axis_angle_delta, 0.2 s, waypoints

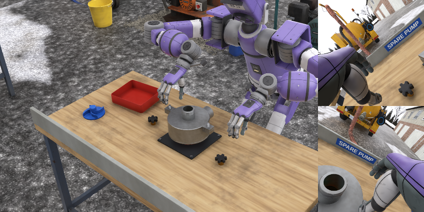R 525 -84 183, 21 6 -98, 97 -9 21, 71, tips 14 4 124, 21 90 126, 4 90 126, -13 91 122. L 515 241 153, 39 5 -92, -92 9 -39, 52, tips 15 -13 124, 21 -80 125, 4 -80 126, -13 -81 122. Base. Camera 1634 1051 1200, -56 -62 -55, -70 71 -8

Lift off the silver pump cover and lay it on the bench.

right position: -0.6 4.7 0.9; rotation: -0.17 0.90 -0.39 7.7; gripper: 7.1; thumb: 0.0 0.0 0.0; index: 0.0 0.0 0.0; middle: 0.0 0.0 0.0; ring: 0.0 0.0 0.0
left position: 0.0 -0.1 0.0; rotation: -0.11 0.86 -0.50 0.2; gripper: 5.3; thumb: 0.0 0.0 0.0; index: 0.0 0.0 0.0; middle: 0.0 0.0 0.0; ring: 0.0 0.0 0.0
base: 0.0 0.0 0.0
